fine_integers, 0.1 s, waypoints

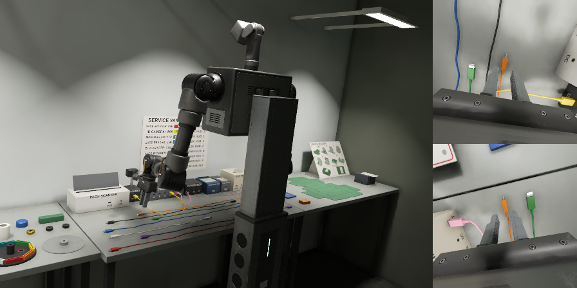R 358 -501 818, 0 -17 -99, -100 2 0, 24. L 380 291 818, 0 17 -99, 100 -3 0, 24. Base. Camera -1086 1131 1436, 75 -64 -17, -64 -76 10
35808,-50067,81822,21130,-21516,1866,2392,38044,29128,81791,-21618,-21016,-1862,2388,0,0,0

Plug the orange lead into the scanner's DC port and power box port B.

35712,-50461,81588,20998,-21599,1899,2392,37955,29223,81482,-21489,-21146,-1814,2388,30,0,4
